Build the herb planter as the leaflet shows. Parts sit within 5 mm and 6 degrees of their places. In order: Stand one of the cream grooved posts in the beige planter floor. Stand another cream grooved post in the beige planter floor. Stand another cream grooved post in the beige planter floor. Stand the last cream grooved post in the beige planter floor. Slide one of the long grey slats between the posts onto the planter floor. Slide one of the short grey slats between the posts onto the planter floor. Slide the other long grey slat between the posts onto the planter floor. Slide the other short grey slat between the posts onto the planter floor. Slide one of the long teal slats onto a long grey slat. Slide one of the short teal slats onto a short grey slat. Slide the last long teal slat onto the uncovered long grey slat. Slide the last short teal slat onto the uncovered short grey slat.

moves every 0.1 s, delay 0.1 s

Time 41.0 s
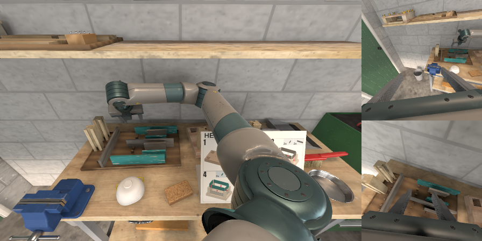C535 R434601396487580559598500522068e522560383 L394524215465555576591502540128e381544114 E451535

R434500497
R434501495501499501500
R434500494 L502499500
R434500494
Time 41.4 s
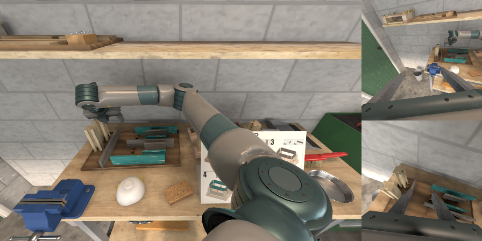C535 R410602394487579560597500522068e500560377 L394524215465555576591502540128e381544114 E451535

R436499493
R439499493
R448500494
R459502496
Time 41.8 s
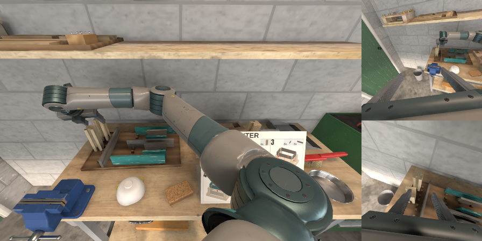C535 R388602392487579560597499522068e480559367 L394524215465555576591502540128e381544114 E451535

R476506499
R489508502
R498507503
R501503503
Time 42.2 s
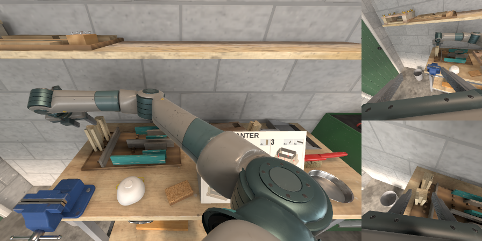C535 R381605392486579560597500523068e474560363 L394524215465555576591502540128e381544114 E451535

hold
hold
hold
hold
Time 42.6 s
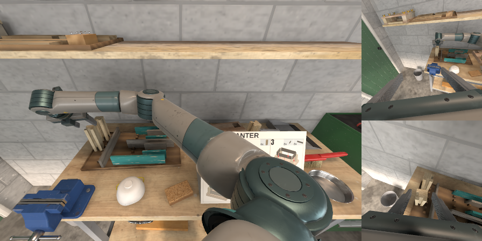C535 R381605392486579560597500523068e474560363 L394524215465555576591502540128e381544114 E451535

R502499500
R503499500
R503498500
R503498500
hold
R502499500
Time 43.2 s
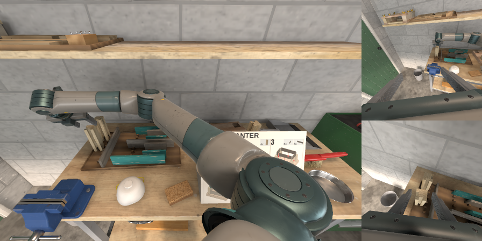C535 R381605392486579560597500523068e475560364 L394524215465555576591502540128e381544114 E451535

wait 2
R501505502
R501512504
R500522508
R499530510
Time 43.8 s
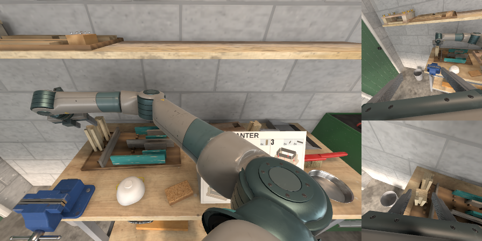C535 R381608393486579560597500523068e475562364 L394524215465555576591502540128e381544114 E451535

R499532511
R499529510500500500500
R500522507
R500514505
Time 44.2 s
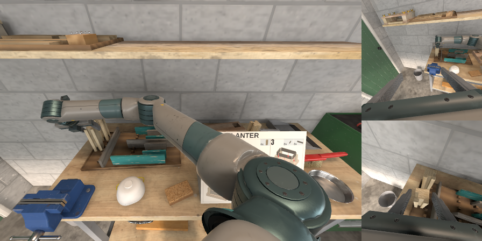C535 R380619396486579560597500523068e474568363 L394524215465555576591502540128e381544114 E451535

R501507502
hold
hold
hold
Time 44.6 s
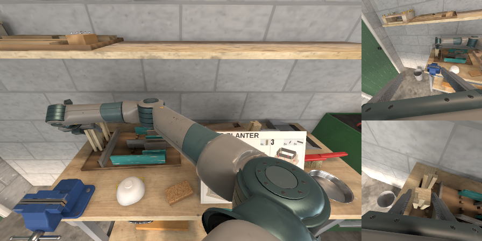C535 R380622397486579560597500523068e474569363 L394524215465555576591502540128e381544114 E451535

R502499500500500500460
R502499500500500500460
R502499500500500500460
R502499500500500500490
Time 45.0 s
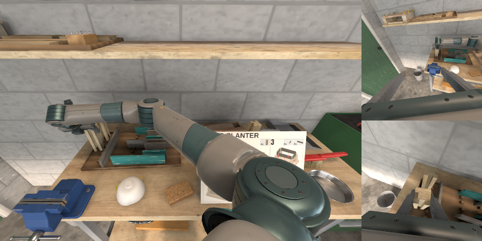C535 R380622397486579560597500523044e475569363 L394524215465555576591502540128e381544114 E451535

R502498500500500500490
R502492500500500500490
R502484500
R502471500
R506462500
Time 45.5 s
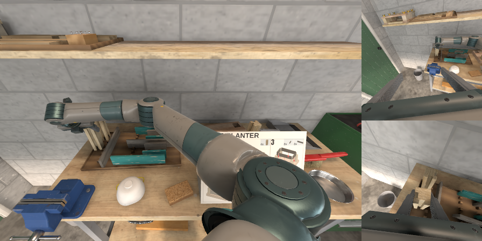C535 R380617397486579560597500523044e475566363 L394524215465555576591502540128e381544114 E451535

R518456502
R532457503
R547463506
R557470506499501500500
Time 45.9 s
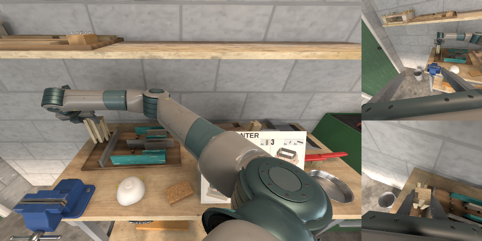C535 R389603398486579560597500523044e483559369 L394524215465555576592502540128e381544114 E451535

R563478506
R565483505
R567489504e556495522
R568492505
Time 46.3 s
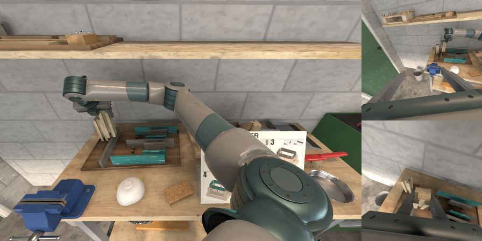C535 R410596400486579560597500523044e502557378 L394524215465555576592502540128e381544114 E451535

R568495505
R568498506
R568500506
R568501507500501499500
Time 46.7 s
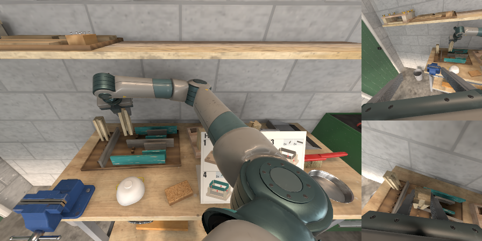C535 R434595402486579560597500522044e524557383 L394524215465555576592502540128e381544113 E451535

R568501507
R568502508500501500500
R568502508
R567503509499501500500e568498492
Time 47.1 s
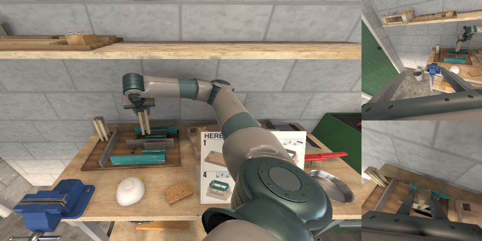C535 R457596405486579560598500522044e548558383 L394524215465555576592502540128e381544113 E451535

R567503510e568495488
R566503511
R566504511500501499500
R566503511
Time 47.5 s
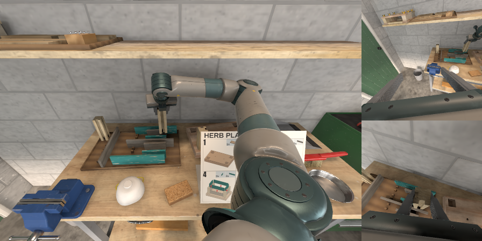C535 R481597409487579560598500521044e573557378 L393524215465555576592502540128e380544114 E451535

R565503512
R565503513500501500500
R565503514
R565503514
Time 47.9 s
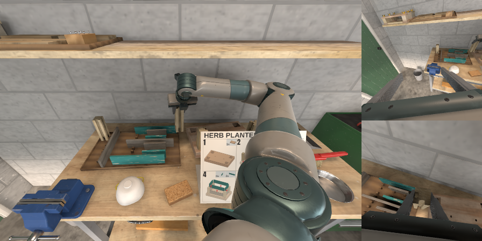C535 R503598414488579560598500520044e596556367 L393524216465555576592502540128e380544114 E451535

R565503514
R564503515
R564503516
R564502516500501500500
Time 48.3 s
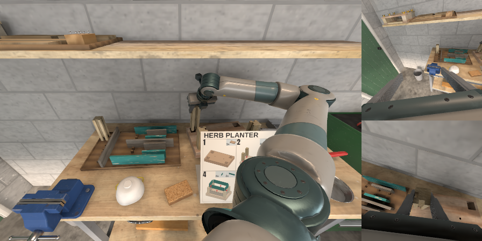C535 R526600419488579560598500520044e614553351 L393524216465555576592502540128e380544114 E451535

R565502517
R564502517e531495460
R564503518
R563502518
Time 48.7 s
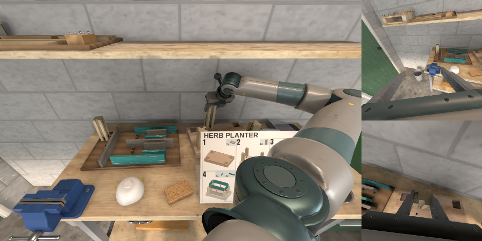C535 R549602426488579560598500520044e626551336 L393524216465555576592502540128e380544114 E451535

R564503519
R563502519
R563502520e512501478
R562502520
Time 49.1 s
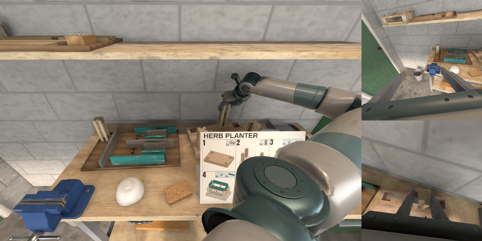C535 R571604433488579560598500519044e632549326 L393524216465555576592502540128e380544114 E451535

R559503520
R555504518
R544506514
R532507510
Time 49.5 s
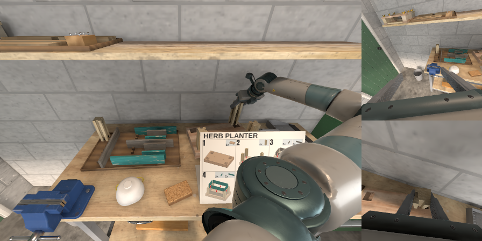C535 R590606440488579560598501520044e633550323 L393525216465555576592502540128e380544113 E451535

R517510505
R507510502
R501507500
hold
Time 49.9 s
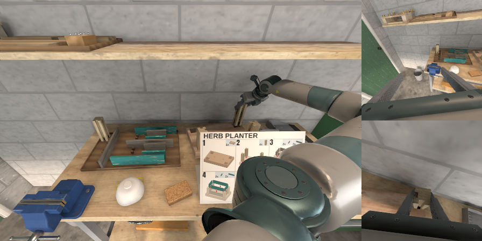C535 R595610442488579560598500519044e634550323 L393525216465555576591502540128e380544113 E451535

hold
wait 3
R499498498
R498498498
Re500503500
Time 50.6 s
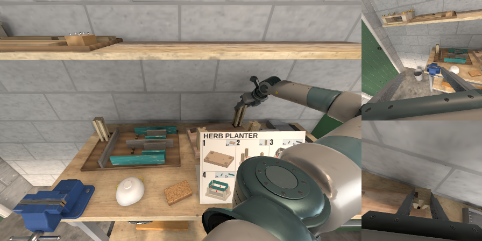C535 R595610442488579560598500519044e634550323 L393525216465555576591502540128e380544113 E451535

R499498499
hold
hold
hold
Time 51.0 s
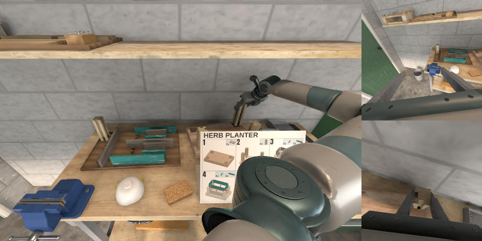C535 R594609442488579560598500519044e634550323 L393524216465555576591502540128e379544114 E451535

R500500499501500500500
R500501499
R500504499
R500507499
